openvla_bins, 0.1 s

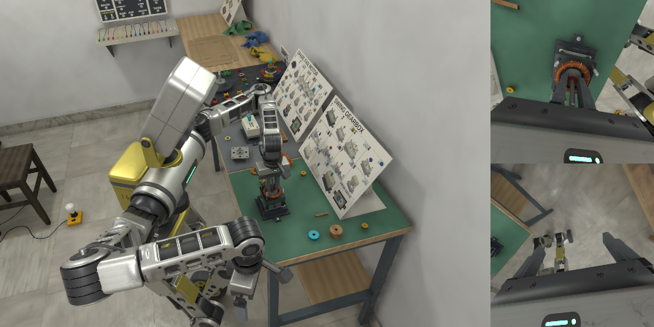R 11 293 813, 5 74 67, -27 66 -71, 110. L 100 87 1303, 5 74 67, -96 21 -16, 20. Base. Camera 1055, -5 -74 -67

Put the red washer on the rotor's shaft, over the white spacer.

128 128 128 128 128 128 255 128 128 128 128 128 128 0 128 128 128
